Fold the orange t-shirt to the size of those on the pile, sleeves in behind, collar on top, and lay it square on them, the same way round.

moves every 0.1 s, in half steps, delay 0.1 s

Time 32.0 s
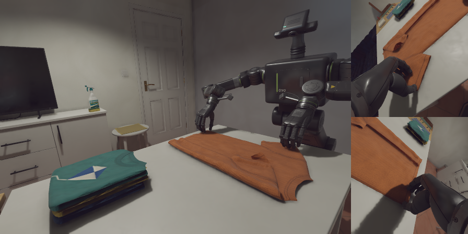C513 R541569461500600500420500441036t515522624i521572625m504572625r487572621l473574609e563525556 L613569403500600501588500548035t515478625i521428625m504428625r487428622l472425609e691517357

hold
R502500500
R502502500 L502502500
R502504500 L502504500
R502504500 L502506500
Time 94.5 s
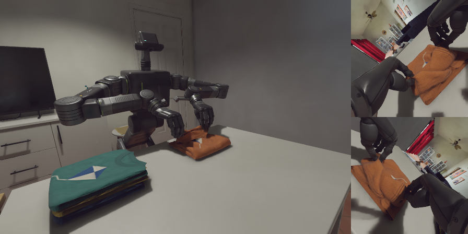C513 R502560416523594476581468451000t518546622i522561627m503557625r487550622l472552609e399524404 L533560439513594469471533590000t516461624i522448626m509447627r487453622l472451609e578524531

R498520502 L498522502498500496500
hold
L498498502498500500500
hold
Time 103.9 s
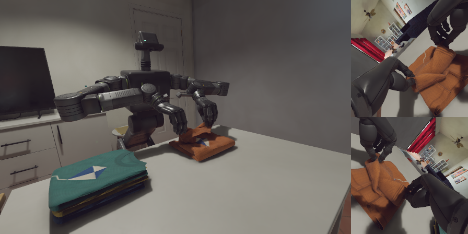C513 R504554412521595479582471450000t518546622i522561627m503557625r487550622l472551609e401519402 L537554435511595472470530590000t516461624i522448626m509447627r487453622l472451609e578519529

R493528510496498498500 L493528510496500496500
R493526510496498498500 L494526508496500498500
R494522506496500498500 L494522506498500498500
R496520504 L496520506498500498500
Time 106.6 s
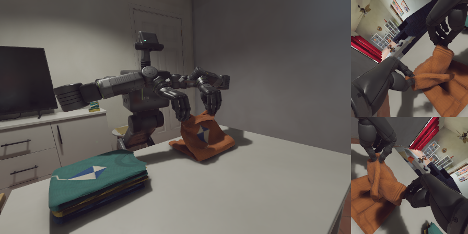C513 R509536405516598487582479448000t518546622i522561627m503557625r487550622l472551609e407508400 L541536429506597479470522593000t516461624i522448626m509447627r487453622l472451609e578507523

R526452464508504504500 L526452464506500506500e492466474
R528456460508504504500 L528454462506500506500
R530458458508504504500 L530456460506500506500
R533460456506504504500 L531460456506498506500
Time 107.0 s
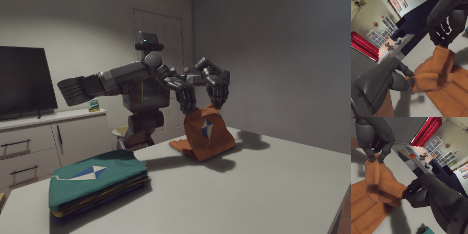C513 R514527398513599492582485444000t518546622i522561627m503557625r487550622l472551609e413503400 L546527421502599483468516593000t516461624i522448626m509447627r487453622l472451609e577501518

R533464454506504504500 L535464454506498506500
R535472452506504504500 L535470452506500504500
R535476450506506502500 L537476452504500504500
R537484450504504502500 L535484452502498502500
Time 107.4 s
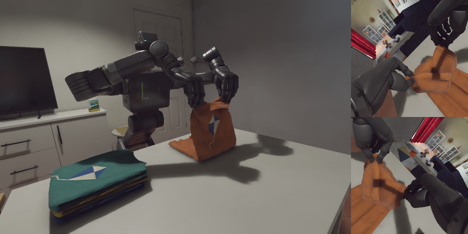C513 R521521389510599497581490442000t518546622i522561627m503557625r487550622l472551609e422499401 L553521412499599488468511594000t516461624i522448626m509447627r487453622l472451609e573498511

R535490452 L535490452502498502500
R535498452500502500500 L535498452
R533506452 L535506454
R533514454498500498500 L533514456496498498500e480500471
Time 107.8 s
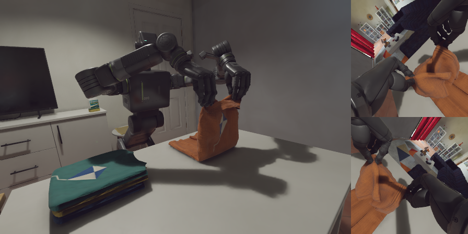C513 R528520379510600499579492440000t518546622i522561627m503557625r487550622l472551609e430498402 L560520402498599490467509594000t516461624i522448626m509447627r487453622l472451609e569498503

R531520456496500496500 L531518456
R532522458496500494500 L532522458494498496500
R528526460496502494500 L528526462494498496500
R528528464494500494500 L528528464494498496500
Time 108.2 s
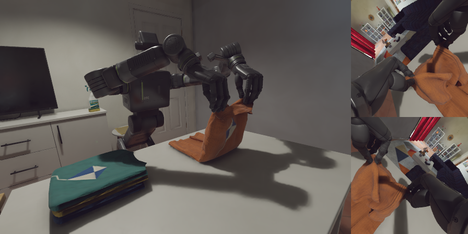C513 R534524371511599497579489440000t518546622i522561627m503557625r487550622l472551609e435499404 L566523395498599488466511593000t516461624i522448626m509447627r487453622l472451609e566498500

R524530467492500494500 L526528466494498496500
R522528469492500494500 L522528471492498494500
R520528471492502494500 L518528473492498494500
R519528475492502492500 L519530475490498495500
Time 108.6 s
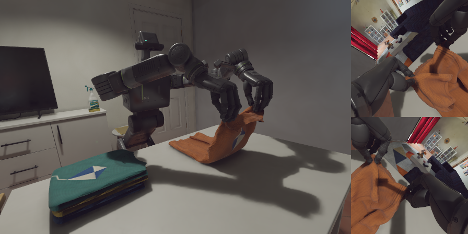C513 R540530363515599493579484441000t518546622i522561627m503557625r487550622l472551609e440503406 L572530387502599483465516592000t516461624i522448626m509447627r487453622l472451609e563502495

R517528477492500492500 L517530477490500495500
R515528481492500492500 L515528479490500493500
R515528483490500493500 L513526483490498493500
R511526483490502493500 L513524485490498493500
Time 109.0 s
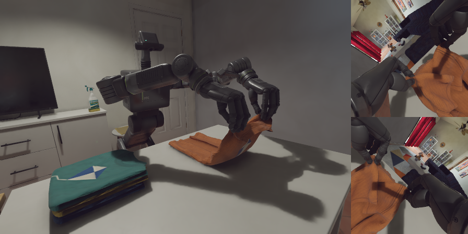C513 R544536359519597488578478441000t518546622i522561627m503557625r487550622l472551609e442506407 L575535382505597478466523591000t516461624i522448626m509447627r487453622l472451609e562505494

R509524485492502494500 L511524487492500494500
R506514492494500496500 L506514492494500496500
L502504498
hold
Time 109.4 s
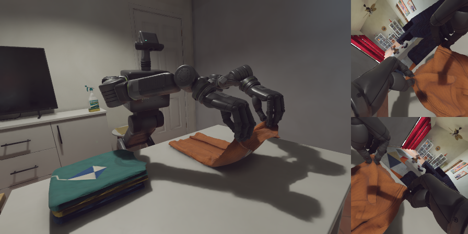C513 R546541355522596482577471443000t518546622i522561627m503557625r487550622l472551609e443509407 L578540379509596472466529589000t516461624i522448626m509447627r487453622l472451609e561509493

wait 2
L498498502
hold
R498496504 L496498502
hold
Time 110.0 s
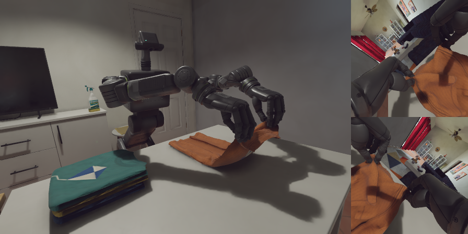C513 R546541355523596482577471443000t518546622i522561627m503557625r487550622l472551609e443509407 L578540379509596472466529589000t516461624i522448626m509447627r487453622l472451609e561509493

hold
hold
R492490508502502500500 L495492510502500502500
R489484515504502502500 L489486517504500504500
R485478521506500502500 L485478521506500504500
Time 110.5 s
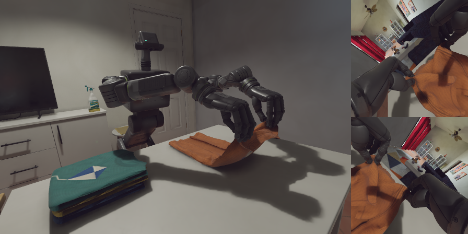C513 R545540356522596483576472442000t518546622i522561627m503557625r487550622l472551609e442508407 L577540380508596473466528590000t516461624i522448626m509447627r487453622l472451609e561509494

R483478521506500504500 L485476521506500504500
R483476521504500504500 L485476521506500504500
R483476523504500504500 L483476521e511482509
R483478525504500504500 L483478525506502502500
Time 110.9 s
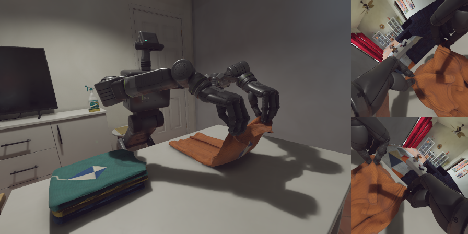C513 R543536360520597486577475441000t518546622i522561627m503557625r487550622l472551609e439506405 L574536383506597477465524591000t516461624i522448626m509447627r487453622l472451609e563506496

R482478527506500504500 L484478527506502504500
R480476529506500504500 L480478529506502504500
R478478529504500504500 L478478529504500504500
R476480531504498504500 L476480533506500502500
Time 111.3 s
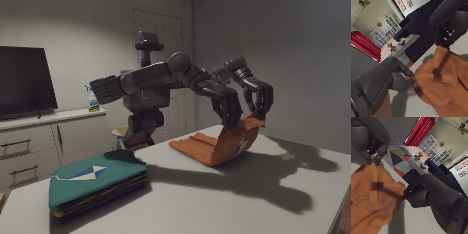C513 R539532365518598490577480440000t518546622i522561627m503557625r487550622l472551609e435504404 L571532388504598480466520592000t516461624i522448626m509447627r487453622l472451609e566504499

R476484533504498504500 L476482533504502504500
R474486536504500504500 L474486536504502504500
R474488540504500504500 L474488536
R470488540 L472488540504500502500
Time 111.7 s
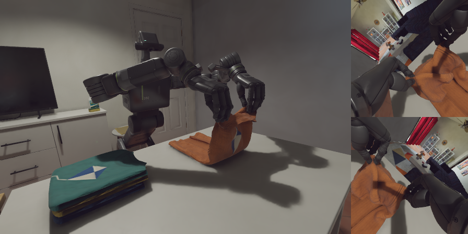C513 R534530371516598492578483440000t518546622i522561627m503557625r487550622l472551609e430503402 L566530395502598483466517592000t516461624i522448626m509447627r487453622l472451609e569503503

R470490540502500502500 L470490540
R470494540 L470494542502502500500
R470498542500500502500 L468498542
R469502544 L470502542e516500527
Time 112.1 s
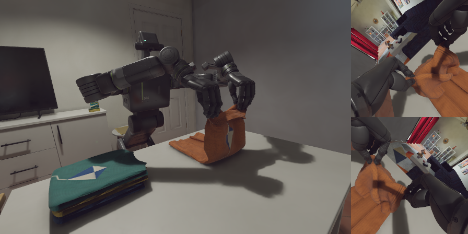C513 R529528379515599493578484440000t518546622i522561627m503557625r487550622l472551609e424503401 L560528402502599484466516593000t516461624i522448626m509447627r487453622l472451609e572503508

R469504544498498500500 L468504542500502500500e514500525
R468508542 L470508542500502498500e514504527
R470510542496496500500 L470510542498502498500e512508525
R470514542496496500500 L470514542498500498500
